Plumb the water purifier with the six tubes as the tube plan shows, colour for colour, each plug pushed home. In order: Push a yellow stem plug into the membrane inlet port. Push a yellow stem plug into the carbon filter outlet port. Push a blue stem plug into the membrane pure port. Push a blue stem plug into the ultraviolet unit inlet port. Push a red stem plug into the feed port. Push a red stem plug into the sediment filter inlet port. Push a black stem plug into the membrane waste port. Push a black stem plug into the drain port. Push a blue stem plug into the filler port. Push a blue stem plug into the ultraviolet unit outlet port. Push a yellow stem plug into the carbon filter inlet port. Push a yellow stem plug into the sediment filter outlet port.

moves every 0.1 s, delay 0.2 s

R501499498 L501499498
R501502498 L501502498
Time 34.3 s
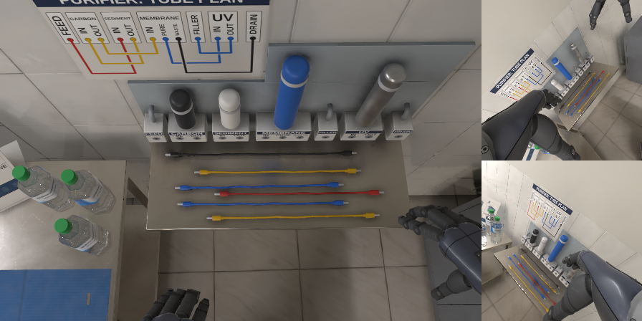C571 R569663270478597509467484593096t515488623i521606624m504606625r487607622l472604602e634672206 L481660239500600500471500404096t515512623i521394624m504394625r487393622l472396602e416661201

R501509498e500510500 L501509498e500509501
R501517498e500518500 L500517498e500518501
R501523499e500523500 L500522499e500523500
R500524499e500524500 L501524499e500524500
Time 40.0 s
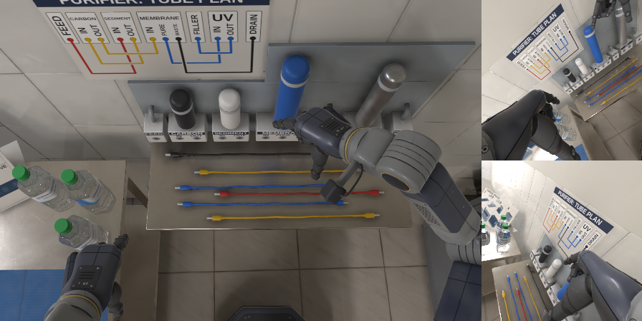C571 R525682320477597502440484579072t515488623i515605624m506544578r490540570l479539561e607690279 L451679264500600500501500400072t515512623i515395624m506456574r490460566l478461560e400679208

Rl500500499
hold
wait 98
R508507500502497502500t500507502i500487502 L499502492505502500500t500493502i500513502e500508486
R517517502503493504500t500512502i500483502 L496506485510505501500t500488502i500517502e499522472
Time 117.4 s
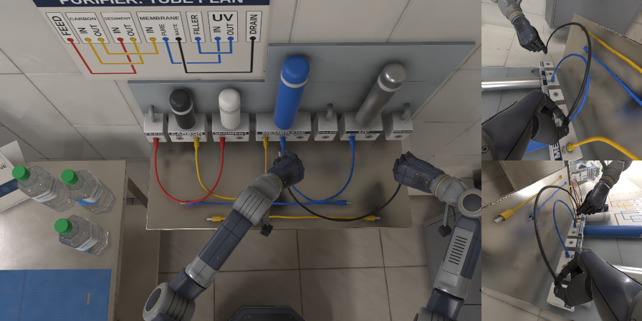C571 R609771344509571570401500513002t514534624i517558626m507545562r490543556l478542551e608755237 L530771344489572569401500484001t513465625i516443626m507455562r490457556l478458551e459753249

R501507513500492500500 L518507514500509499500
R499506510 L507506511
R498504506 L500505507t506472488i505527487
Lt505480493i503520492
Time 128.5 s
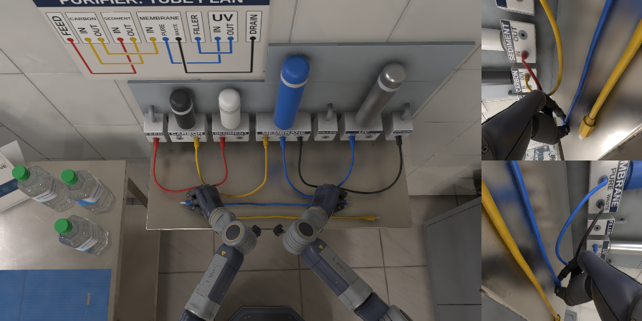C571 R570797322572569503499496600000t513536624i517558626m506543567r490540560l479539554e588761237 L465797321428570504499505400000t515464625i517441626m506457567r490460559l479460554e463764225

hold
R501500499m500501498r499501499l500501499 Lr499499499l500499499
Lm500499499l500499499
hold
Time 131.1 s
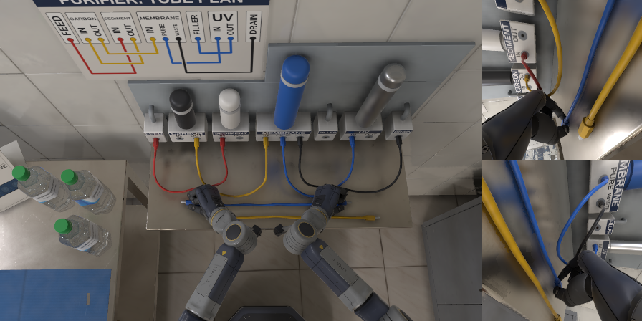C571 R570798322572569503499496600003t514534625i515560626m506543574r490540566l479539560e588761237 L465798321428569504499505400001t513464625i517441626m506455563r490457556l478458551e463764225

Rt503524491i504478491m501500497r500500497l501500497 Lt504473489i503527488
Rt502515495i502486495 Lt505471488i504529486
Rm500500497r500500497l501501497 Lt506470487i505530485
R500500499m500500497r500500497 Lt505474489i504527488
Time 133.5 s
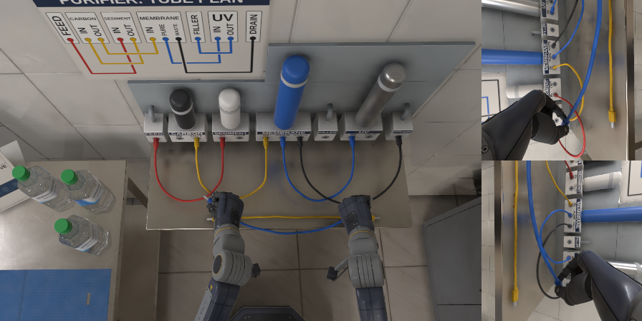C571 R579770313558570541444498583000t513536624i516559626m507545562r490543556l478542551e581767204 L482770314441570541445502417001t513464625i517441626m506455563r490457556l478458551e468766211

R510499522500481500500 L541499520499519500500t504475490i504525489e481490538
R510499522500481500500 L543500520500519500500t505473489i502527487
R510499522500481500500 L545499520500519499500t509472488i496527486
R510500521499481500500 L547499520499518499500t514472488
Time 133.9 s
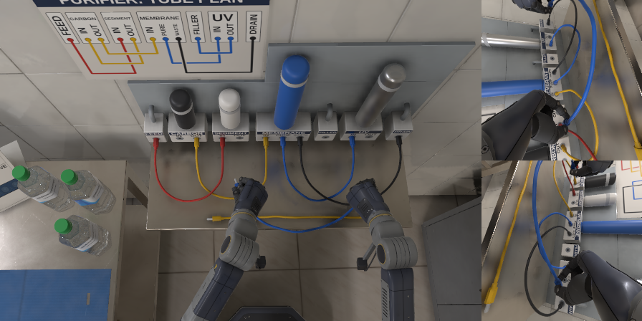C571 R583769325543570557420499560000t514536624i516559626m507545562r490543556l478542551e589766213 L501769325456570557421500439000t509461624i525445626m506455563r490457556l478458551e461763225

R509500520499482501500 L548500520499518499500t515471488
R509500520500483501500e532484524 L548501519500517499500
R508502519500483500500t505528488i506472487 L548502519500516499500
R507503518499484500500t504522492i504478491 L548503518500516500500t515470487
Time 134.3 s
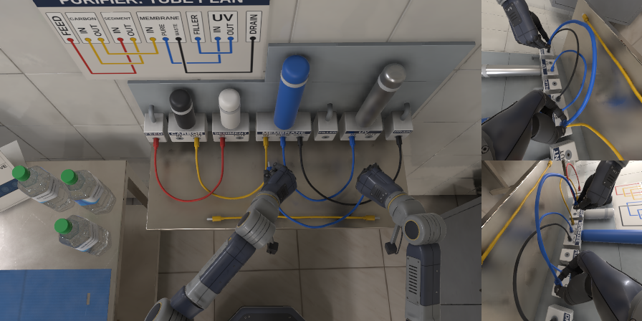C571 R587770335525571566407500536000t514536624i516559626m507545562r490543556l478542551e603761224 L523769335473571566407500462000t506462624i517443626m506455563r490457556l478458551e459756243

R504504518499484500500t503517494i503482493 L548504518500516500500
R504505518500485500500t502514495i502486495 L547506517499516499500
R502506516500487500500 L541506516500513499500
R501506513500490500500 L531506514500510499500
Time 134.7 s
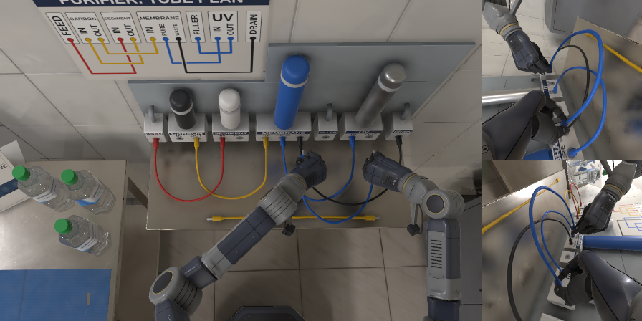C571 R590771344509571570401500512001t514536625i516559626m507545562r490543556l478542551e613753235 L545771344489571570401499485000t509463624i517442626m506455563r490457556l478458551e465746259

R500506511500494500500 L518507511500506499500
R499506510 L506506509
R498503506 L499504505t509470487i505529486
R498501501 L498501502t508478491i503521491
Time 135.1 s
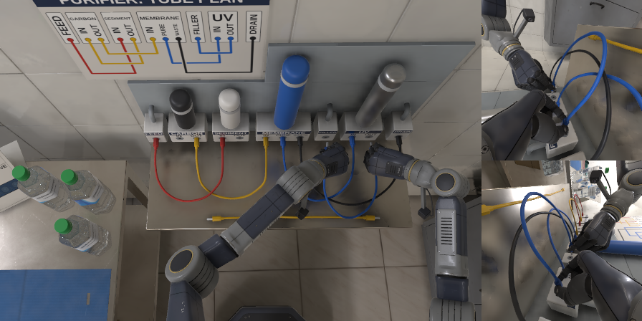C571 R591774351498571570400500497001t513536624i516559626m507545562r490543556l478542551e616747244 L559774350500572570400499500000t512463625i516442626m506455563r490457556l478458551e474738268

Lt507484495i502515495
L499499498
Lt503483495
hold
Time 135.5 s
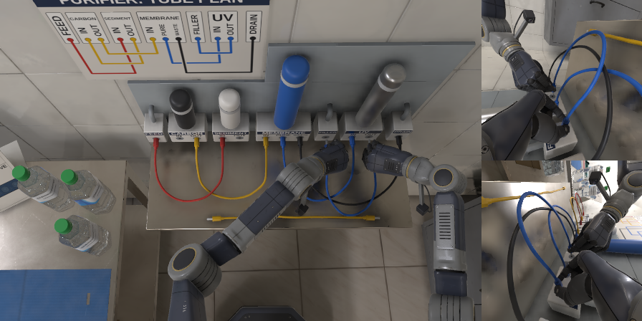C571 R590776353498571570400500496001t513536624i516559626m507545562r490543556l478542551e615747245 L559775353501571570400500501001t515464625i516442626m506455563r490457556l478458551e475737268

Lt500484494i502516494
hold
hold
hold
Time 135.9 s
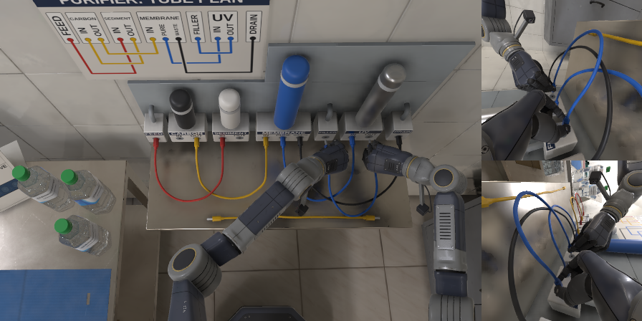C571 R590776353498571570400500497001t513536624i516559626m507545562r490543556l478542551e615747245 L559776353501571570400500501001t516464625i516441627m506455563r490457556l478458551e475737268

hold
hold
hold
Lt501483495
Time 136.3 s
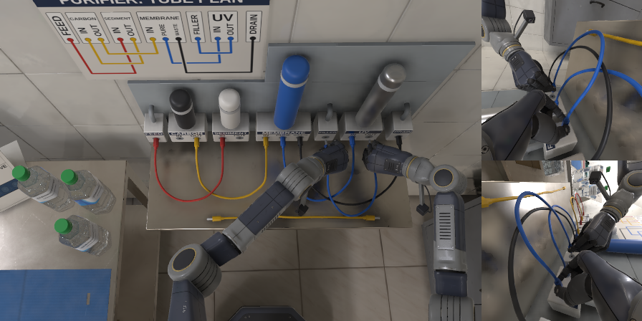C571 R590776353498571570400500497001t513536624i516559626m507545562r490543556l478542551e615747245 L559776353501571570400500501002t515465625i516442626m506455563r490457556l478458551e475737268

hold
hold
hold
hold
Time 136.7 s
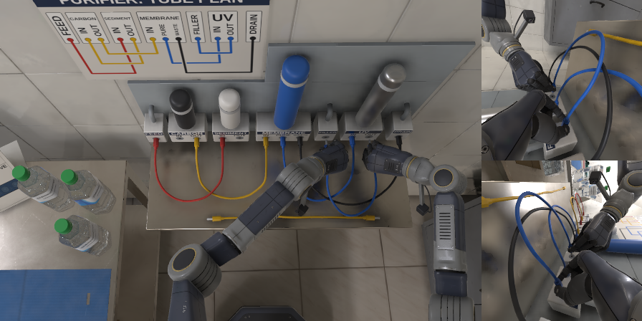C571 R590776353498571570400500497001t513536624i516559626m507545562r490543556l478542551e615747245 L559776353501571570400500501002t513465625i516442626m506455563r490457556l478458551e475737268

hold
Rt501515495i503485495
hold
Lt502483494
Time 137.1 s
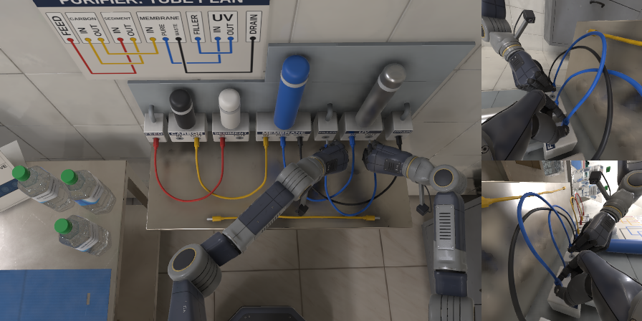C571 R590776353498571570400500497001t513536624i516559626m507545562r490543556l478542551e615747245 L559776353501571570400500501002t513465625i516442626m506455563r490457556l478458551e475737268

hold
hold
hold
hold
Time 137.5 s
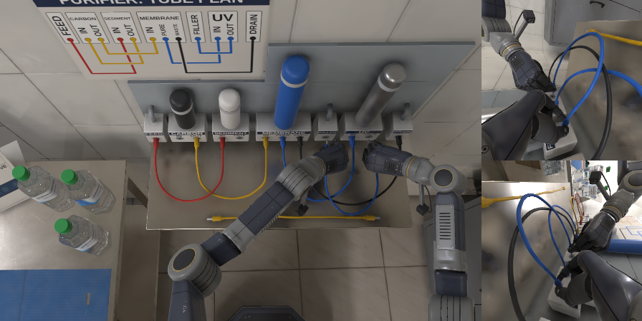C571 R590776353498571570400500497001t512536624i517559626m507545562r490543556l478542551e615747245 L559776353501571570400500501001t512465625i516442626m506455563r490457556l478458551e475737268

hold
Rt504514496
hold
R500499500 L498500499
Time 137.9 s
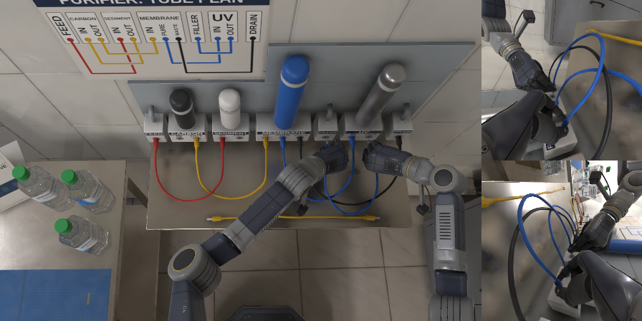C571 R590776353498571570400500497001t512536624i517559626m507545562r490543556l478542551e615747245 L559776353501571570400500501001t511464625i516442626m506455563r490457556l478458551e475737268

R501499501 L496501500
R501499501 L496501500
R500498500 L496500500
R500498500
